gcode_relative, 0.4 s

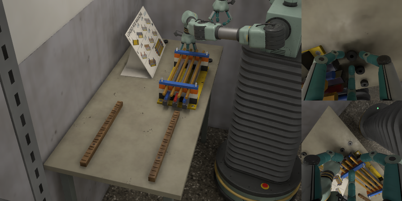R 400 -120 236, 1 0 -100, -48 88 0, 47, tips 0 -31 133, 27 15 133, -27 16 133. L 560 -71 23, 0 0 -100, 38 -93 0, 42, tips 0 29 147, 26 -15 147, -25 -14 147. Base. Camera -139 1824 1119, 37 -72 -58, -89 -45 0

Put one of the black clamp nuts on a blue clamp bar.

T1 G91 G1 X0.0 Y0.0 Z0.0 A0.0 B0.0 C0.0 S46.8
T2 G91 G1 X0.4 Y0.5 Z-12.5 A0.0 B0.0 C0.0 S43.0
